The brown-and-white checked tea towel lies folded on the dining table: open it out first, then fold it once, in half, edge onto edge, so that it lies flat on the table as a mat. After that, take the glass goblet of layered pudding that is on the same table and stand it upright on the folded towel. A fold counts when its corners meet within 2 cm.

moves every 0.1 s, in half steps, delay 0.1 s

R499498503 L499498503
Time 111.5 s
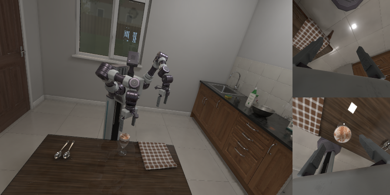C522 R494656477500600500436500423104e442573509 L559641562500600500564500577104e545550628

hold
Re509488509
Re513480516
R500498504497502499500 L500500504
R500502504496504496500
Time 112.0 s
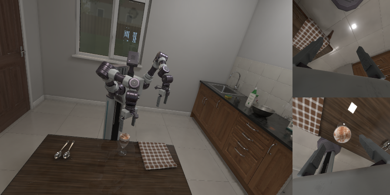C522 R494656477500600500436500423104e443571511 L559640562500600500564500577104e545550628

R499508503489508492500e472506498
R498514501485512487500
R498516501480516483500
R498518501477518480500
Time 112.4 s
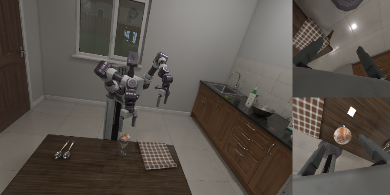C522 R494657477504600494432498427104e438571511 L559641562500600500564500577104e545550628

R499518503476520479500
R499518503476520479500
R498516501476518479500
R498518501476518479500
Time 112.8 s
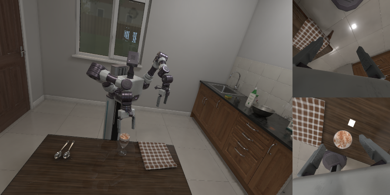C522 R494661477516596476423497437104e426576510 L559641562500600500564500577104e545550628

R498516501476518479500
R496516502477518480500
R506518508481512485500e521468516
R511522513489506492500e571396561
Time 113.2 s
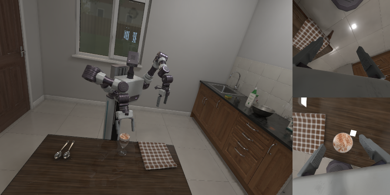C522 R494665476524587458415499448104e420581509 L559641562500600500564500577104e545550628

R496502502492506493500e603356603
R486488494493506495500e575396588
R488484495496504496500e533456544
hold
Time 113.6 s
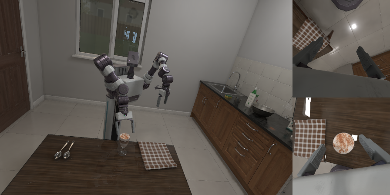C522 R494667477527582450412500452104e436560524 L559641563500600500564500577104e545550628

R496498497
hold
R502500504
R504508503
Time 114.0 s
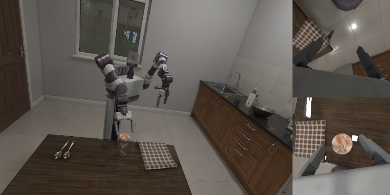C522 R493667476527582450412501453104e436559525 L558641562500600500564500577104e545550628

R504520498e524510481
R504536491497502499500e536516473
R507546487e537528462
R507552487496500500500e521546447
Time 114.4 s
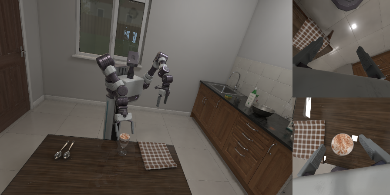C522 R494671475527582450412500453104e439560522 L559640563500600500564500577104e545550628

R507550487496500497500e504556442
R505550488496500497500e498564443
R506544490e496558451
R505532493497500499500e496546464
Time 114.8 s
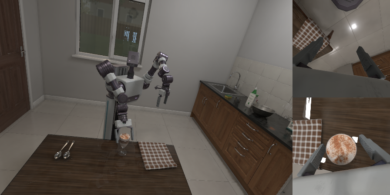C522 R495682472528581448412500453104e441570511 L559641562500600500564500577104e545550628

R503516496e497530477
Re499516489
R499498503
hold
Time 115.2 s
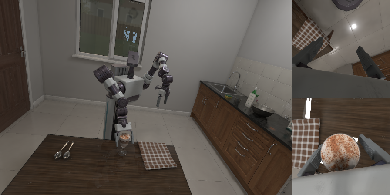C522 R496686471528580447412500453104e440577506 L559641562500600500564500577104e545550628

R501498502500500500460
R501498502500500500460
R501498502500500500460
hold
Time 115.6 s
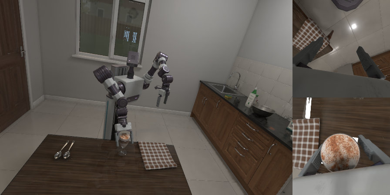C522 R496686471528580447412500453094e440577506 L559641562500600500564500577104e545550628

hold
hold
hold
hold
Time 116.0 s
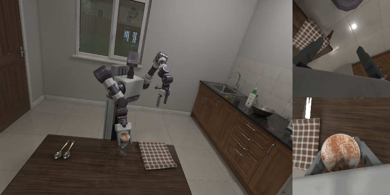C522 R496687471528580447412500453074e440577506 L559641562500600500564500577104e545550628

hold
hold
R499492503
R499484503e490500503
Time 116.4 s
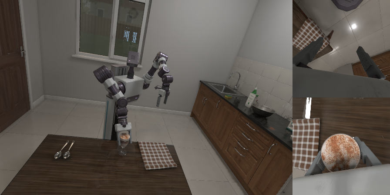C522 R496687471528580447412500453073e440577506 L559641562500600500564500577104e545550628

R500472504e479500504
R500464504e470502504
R500466504e474502502
R499478503
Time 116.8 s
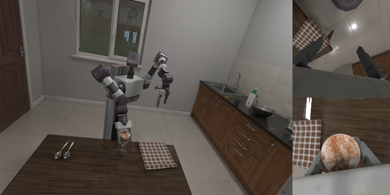C522 R496682471528580447412500453073e436577507 L559641562500600500564500577104e545550628

hold
hold
hold
hold
hold
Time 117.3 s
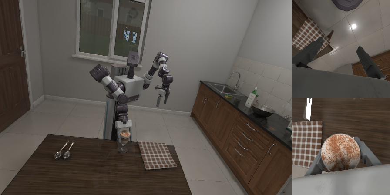C522 R496680471528580447412500453073e434577508 L559641562500600500564500577104e545550628

R500494504
R501494506
hold
hold
R497496504
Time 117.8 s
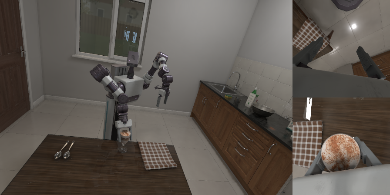C522 R496680471528580447412500453073e434576508 L559641562500600500564500577104e545550628

hold
hold
R496494500
R488492495500502500500
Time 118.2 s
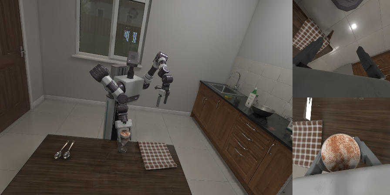C522 R496680471528580447412500453073e434576508 L559641562500600500564500577104e545550628

R478488487498504501500
R468484480497506499500
R456482470499508498500
R446482464500512500500
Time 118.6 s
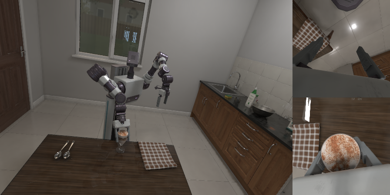C522 R491678468526580446410500456073e429577509 L559641562500600500564500577104e545550628

R435482454500514500500
R427482447498516501500
R418484443498516501500e437522516
R414486440498518501500e445518516
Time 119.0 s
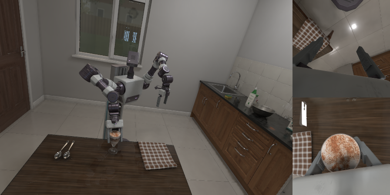C522 R477676458521580444406500465073e416581511 L559641562500600500564500577104e545550628

R411490437499520498500e452518515
R411492437497520499500e459518512
R411496439498518501500e467518510
R411496439498518501500e477516507
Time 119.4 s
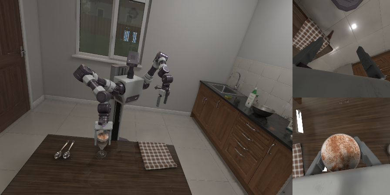C522 R459675445514579441403500477073e405584515 L559641562500600500564500577104e545550628

R410496440500520500500e482514504
R411496439500520500500e487514500
R409498438500520500500e491516496
R411498439498518501500
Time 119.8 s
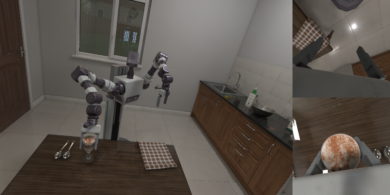C522 R441675433506580440401500490073e400587517 L559641562500600500564500577104e545550628

R410496440498518501500
R412496441498518501500
R416498444498518501500
R419502446498518501500e511526477
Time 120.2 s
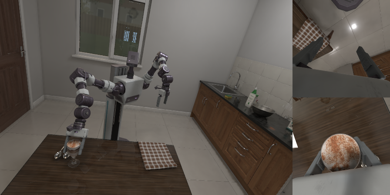C522 R423676420499579439400500502073e399591516 L559641562500600500564500577104e545550628

R425506453500516500500e514528475
R430508454500514500500e513534473
R439512459498512501500e513538473
R445514465498512501500
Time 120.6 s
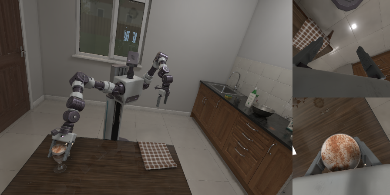C522 R408678410493580440401500513073e400597511 L559641562500600500564500577104e545550629

R453516472498510501500
R462514479500506500500
R472512485500504500500
R479510490500504500500
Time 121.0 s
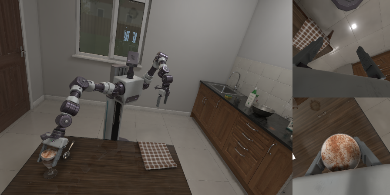C522 R399682404489580441402500518073e402603507 L559641562500600500564500577104e545550629

R486506494
R489502496498502501500
hold
R497496504
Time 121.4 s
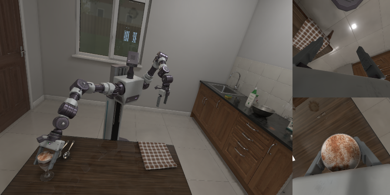C522 R396684402487579440402500520073e403607505 L559641562500600500564500577104e545550629

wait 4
R501492506
hold
hold
hold
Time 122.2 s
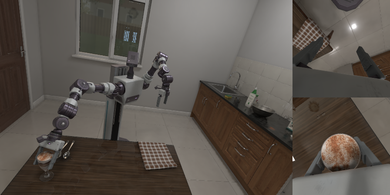C522 R396684402487579440402500520073e403607505 L559641562500600500564500577104e545550629

hold
R499498507
R499502507
R501504506
R500504504
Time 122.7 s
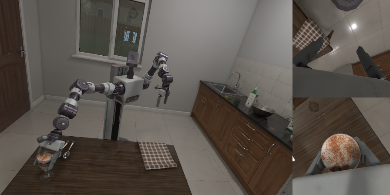C522 R396685402487579440402500520073e403607505 L559641562500600500564500577104e545550629

R500504504
R498504505
R499494507
hold
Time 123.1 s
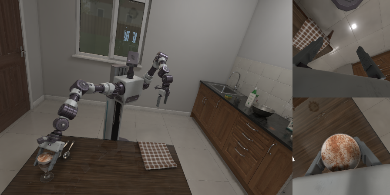C522 R396686402487579440402500520073e403608505 L559641562500600500564500577104e545550629

R500494504
hold
hold
R500494504
R500496504500500500531
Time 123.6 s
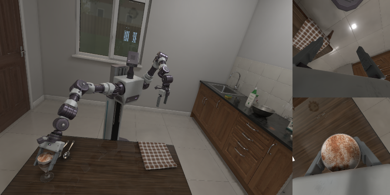C522 R396686402487579440402500520073e403608505 L559641562500600500564500577104e545550629

hold
hold
hold
R500500504
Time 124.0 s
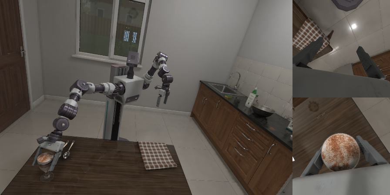C522 R396686402487579441402499520091e403608505 L559641562500600500564500577104e545550629

hold
hold
R500490509
R501480515
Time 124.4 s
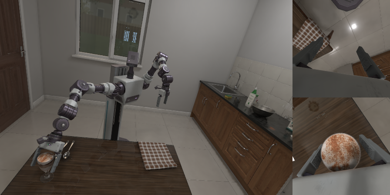C522 R396686402487579441402500520104e403609505 L559641562500600500564500577104e545550629

R504464522
R504450530
R513440540500496500500
R524434548500492500500
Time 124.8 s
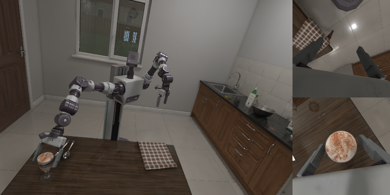C522 R397679406487579440402499520104e401604508 L559641562500600500564500577104e545550629

R539436561502488499500
R554440567504482498500e487438545
R572454573504474500500
R587468575504468500497
